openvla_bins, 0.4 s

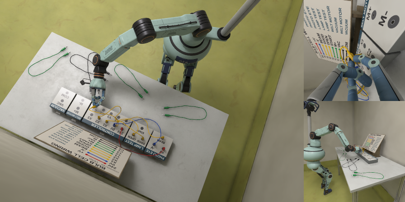R -328 18 1461, -12 99 -1, 42 7 90, 15, tips 0 28 99, 7 1 146, -12 -2 146. Base. Camera 1531, 11 -30 -95

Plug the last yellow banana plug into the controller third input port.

128 128 128 128 128 128 32 128 129 130 122 131 124 131 127 126 128 128 128
